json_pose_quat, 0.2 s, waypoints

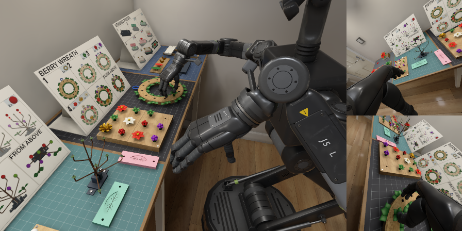R 453 -280 55, 1 -1 -100, 81 58 0, 41, tips 13 20 123, 23 75 125, 6 75 125, -10 40 66, -22 40 59. L 398 339 271, 0 0 -100, -100 0 0, 96, tips 15 12 123, 21 -106 124, 4 -106 125, -13 -107 122, -28 -104 102. Base. Camera 480 663 633, -4 -80 -61, -100 4 2
{"right": {"position": [0.453, -0.280, 0.055], "rotation": [0.005, 0.457, 0.889, -0.003], "gripper": 0.041, "thumb": [0.013, 0.020, 0.123], "index": [0.023, 0.075, 0.125], "middle": [0.006, 0.075, 0.125], "ring": [-0.010, 0.040, 0.066], "little": [-0.022, 0.040, 0.059]}, "left": {"position": [0.398, 0.339, 0.271], "rotation": [0.000, 0.707, -0.707, 0.001], "gripper": 0.096, "thumb": [0.015, 0.012, 0.123], "index": [0.021, -0.106, 0.124], "middle": [0.004, -0.106, 0.125], "ring": [-0.013, -0.107, 0.122], "little": [-0.028, -0.104, 0.102]}, "base": [0.000, 0.000, 0.000]}

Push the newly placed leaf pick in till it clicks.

{"right": {"position": [0.463, -0.270, 0.075], "rotation": [0.001, 0.456, 0.890, 0.003], "gripper": 0.042, "thumb": [0.017, 0.017, 0.126], "little": [-0.021, 0.040, 0.058]}, "left": {"position": [0.402, 0.337, 0.271], "rotation": [0.000, 0.707, -0.707, -0.001]}, "base": [-0.001, 0.000, 0.000]}
